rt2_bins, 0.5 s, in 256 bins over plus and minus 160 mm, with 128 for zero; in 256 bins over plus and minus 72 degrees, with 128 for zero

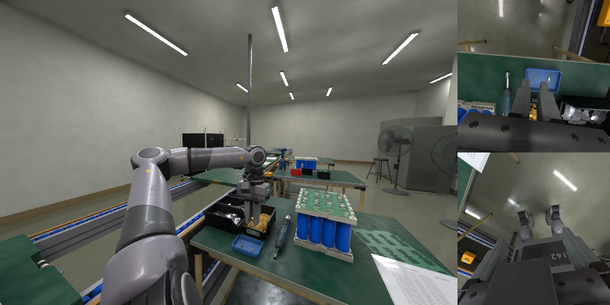R 340 20 359, 0 0 -100, 0 -100 0, 94. L 299 512 139, -2 -2 -100, -63 77 0, 16. Camera 86 88 408, 30 95 -11, 95 -30 0

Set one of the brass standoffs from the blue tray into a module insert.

0 128 128 128 128 128 128 0 139 151 94 128 129 137 211
